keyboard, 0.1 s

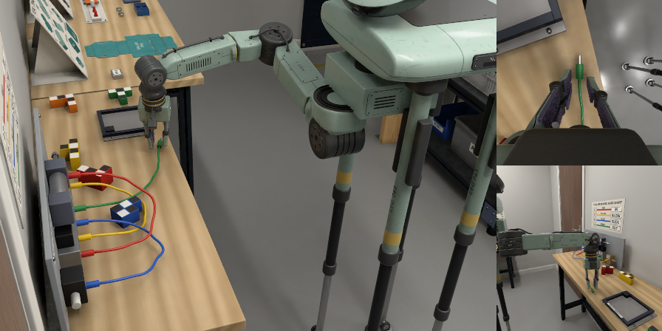R -241 938 1488, 0 98 20, 100 0 2, 26. Base. Camera 973, 1 57 82, 100 -2 0

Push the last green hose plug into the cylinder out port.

> f4 w1
